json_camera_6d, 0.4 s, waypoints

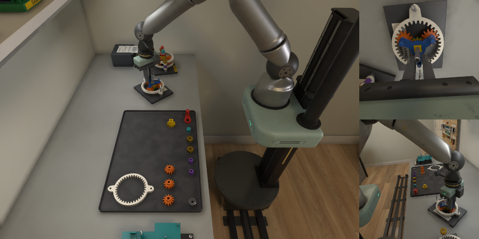R -143 -193 1041, -1 71 71, -76 46 -46, 13. Base. Camera 662, 1 -71 -71
{"arm": {"position": [-0.143, -0.193, 1.041], "rotation": [0.648, 0.542, -0.535, -0.761, 0.456, -0.461], "gripper": 0.013}, "base": [0.000, 0.000, 0.000]}

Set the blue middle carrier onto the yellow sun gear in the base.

{"arm": {"position": [-0.143, -0.193, 1.041], "rotation": [0.648, 0.542, -0.535, -0.761, 0.456, -0.461], "gripper": 0.028}, "base": [0.000, 0.000, 0.000]}
